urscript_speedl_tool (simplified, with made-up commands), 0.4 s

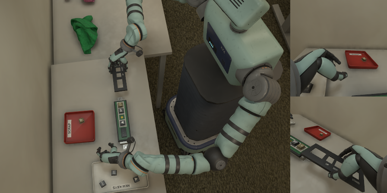R -122 1158 640, 6 92 -38, -99 0 -14, 33, tips 12 9 104, 13 71 105, 5 38 53. L -164 1169 298, -31 66 68, 91 0 41, 18, tips 12 -18 105, 13 -61 105, 5 -37 62. Camera 1239, 0 91 41, 100 0 0

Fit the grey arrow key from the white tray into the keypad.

right: speedl(in_tool([0.001, 0.000, 0.000, 0.00, 0.00, 0.00]), a=5)
right: rq_move(198)
right: set_thumb([0.000, 0.000, 0.000])
right: set_index([0.000, 0.000, 0.000])
right: set_middle([0.000, 0.000, 0.000])
left: speedl(in_tool([-0.143, 0.068, -0.159, 0.00, 0.00, 0.00]), a=5)
left: rq_move(197)
left: set_thumb([0.000, 0.000, 0.000])
left: set_index([0.000, 0.000, 0.000])
left: set_middle([0.000, 0.000, 0.000])
